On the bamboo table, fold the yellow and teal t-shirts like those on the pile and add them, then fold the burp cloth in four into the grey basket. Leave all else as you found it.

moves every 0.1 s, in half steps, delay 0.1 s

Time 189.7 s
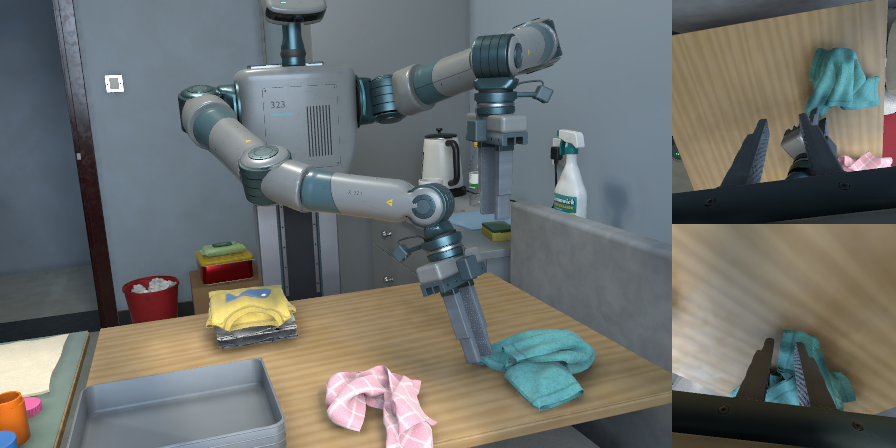C514 R555616492526593475567500574027e465543552 L567562518499600500527500404041e604488595

hold
hold
R497498503
R499500504
hold
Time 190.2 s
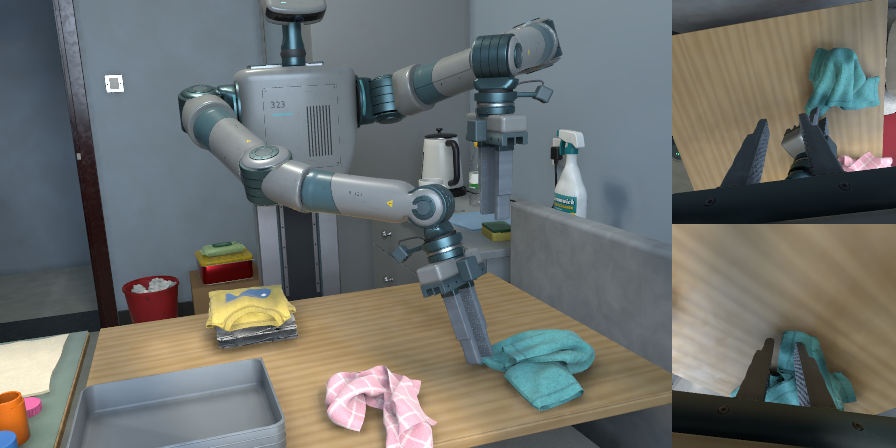C514 R556617491526593475567500574027e465543552 L567562518499600500527500404041e604488595

hold
R497498501500500500496
hold
R497500501500500500494
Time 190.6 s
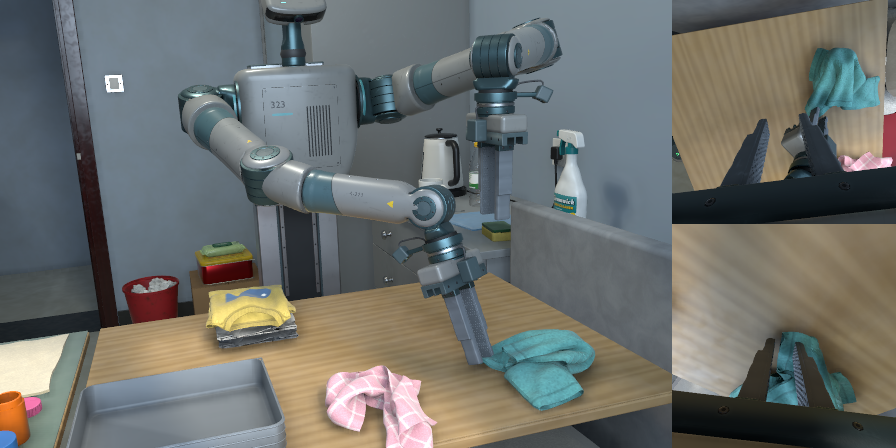C514 R556617492526593476567500574023e465543552 L567562518499600500527500404041e604488595

R499500504
hold
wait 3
R499500504
hold
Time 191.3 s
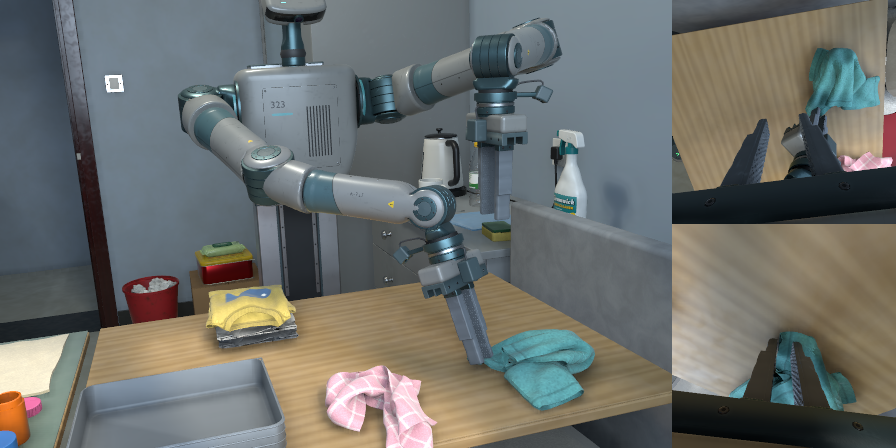C514 R556617492526593476567500574019e466543553 L567562518499600500527500404041e604488595

hold
R497500501
hold
hold
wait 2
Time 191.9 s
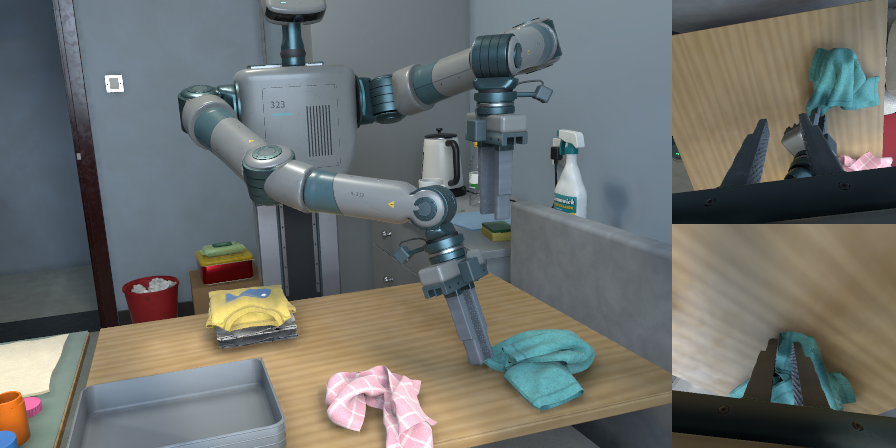C514 R556617492526593476567500574019e466543553 L567562518499600500527500404041e604488595

R497502503
hold
R497500503
hold
hold
R497502501
hold
R497500503
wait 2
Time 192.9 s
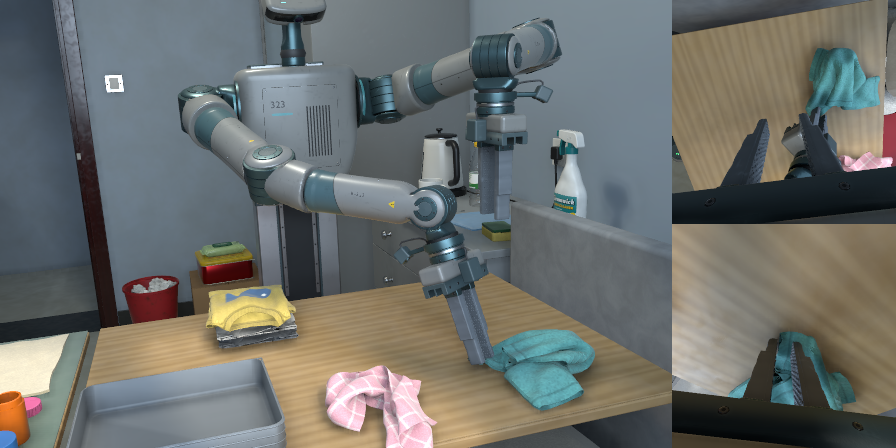C514 R556617492526593476567500574019e466543553 L567562518500600500527500404041e604488595

R495502502
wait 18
R497500503
hold
hold
R497502503
hold
hold
R495500502
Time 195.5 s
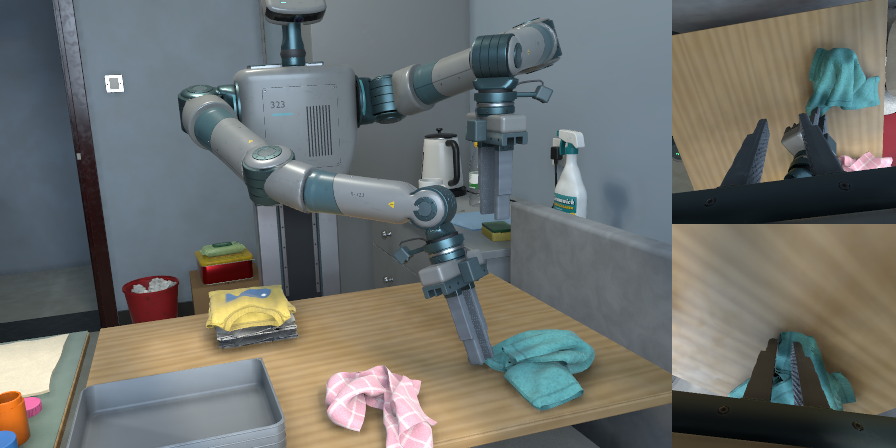C514 R556617492526593476567500574019e466543553 L567562518500600500527500404041e604488595

R495502502500500500493
R497502503
hold
hold
R497500503500500500497
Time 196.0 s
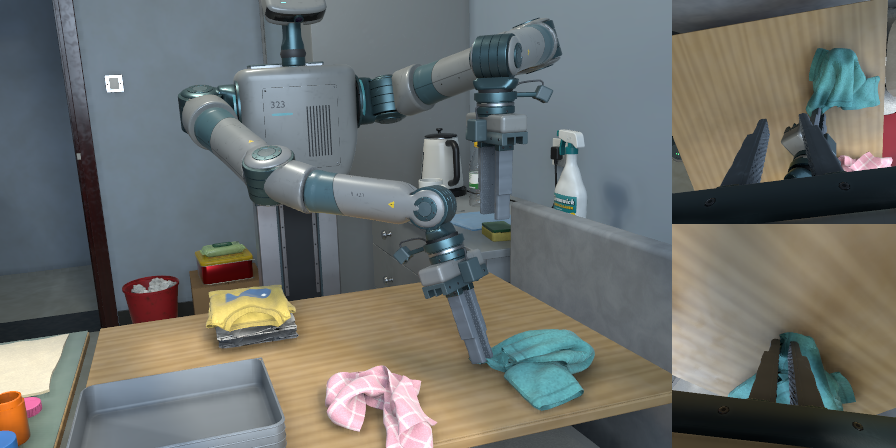C514 R556617492526593476567500574012e466543553 L567562518499600500527500404041e604488595

hold
R497502503500500500497
hold
R497502503
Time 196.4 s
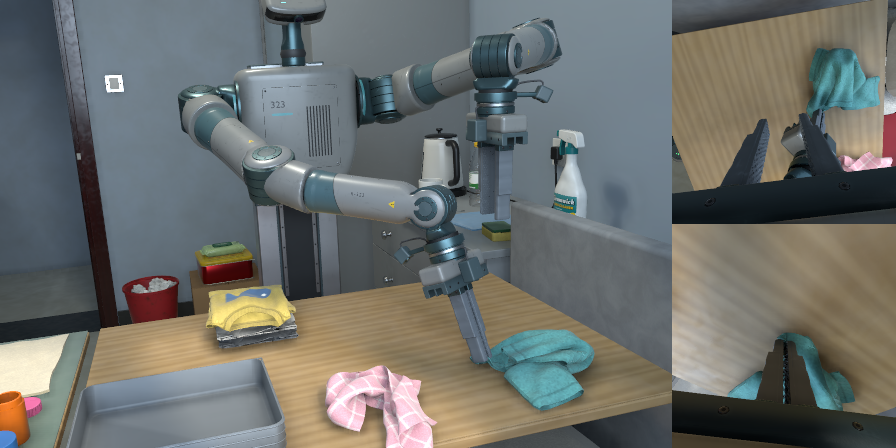C514 R557617492527593476567500574003e466543553 L567562518499600500527500404041e604488595

R498502506
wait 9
R497500503
hold
R497502503
hold
hold
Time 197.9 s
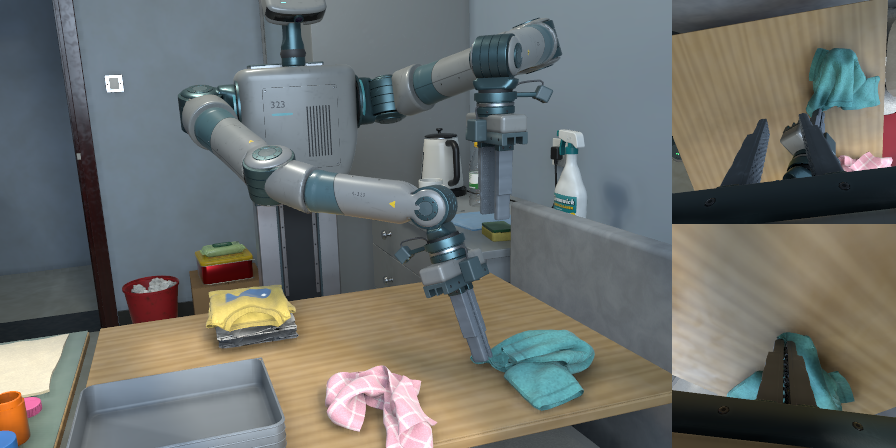C514 R557617492526593475567500574003e466543553 L567562518499600500527500404041e604488595

hold
hold
hold
hold
hold
hold
hold
hold
R497500503
hold
R497502503
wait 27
R494484506500498500500 L505498517
R489466507499496502500 L511496534
R485438507499492504500 L524496559
R483414511497488503500 L530494578
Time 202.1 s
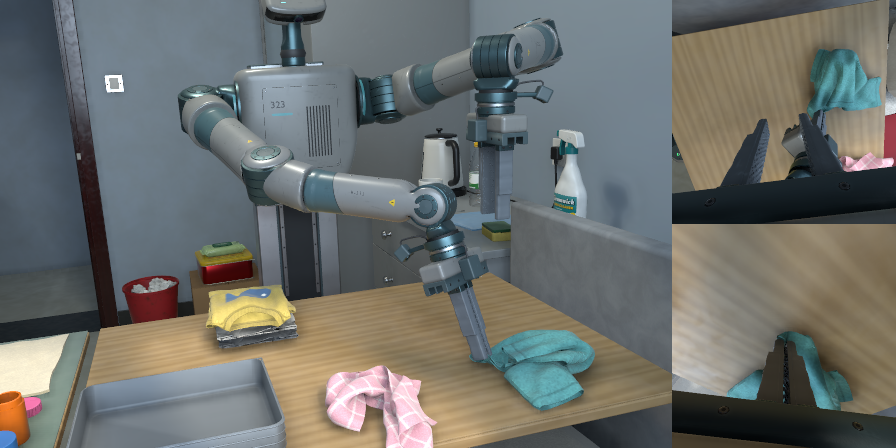C514 R556616492526593476567501574003e465543552 L568562519500600500527500404041e606488596

R479398516497486503500 L533494588e554496564
R477392517497484503500 L531494587e551496565
R474392519498484506500 L526496581e543498558
R474394520500482506500 L523498574
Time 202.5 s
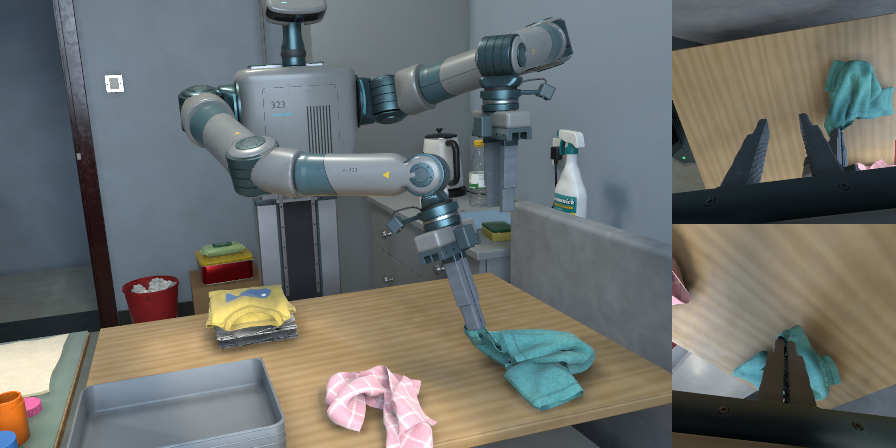C514 R554602494526593475561503579003e459537547 L573561532500600499527499404041e615487607

R472396524499480508500 L522498569
R472396526499478508500e479436482 L519498566
R470396530499478510500e482436485 L518498564
R470396532500476511500 L515498560
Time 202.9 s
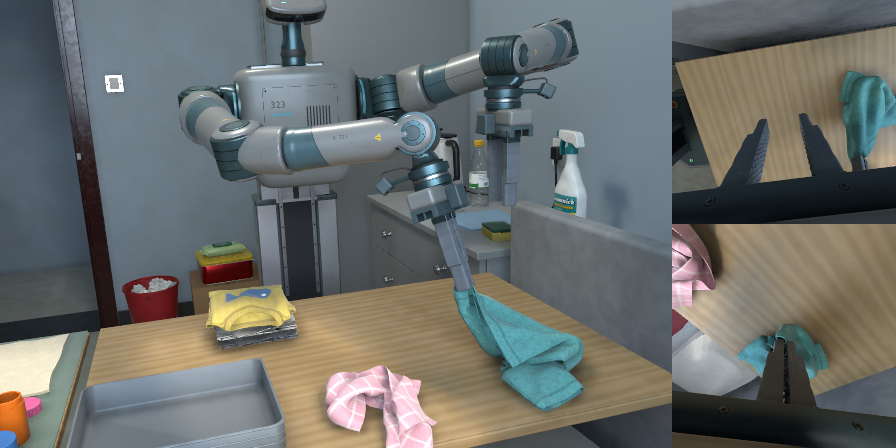C514 R550585497525594477553506585003e453528544 L577561543500600499527499404041e621487616

R468398535500476511500 L514498556
R468398535500476511500 L512498551
R470400538500478511500 L510498544
R470400538500478511500 L508498539
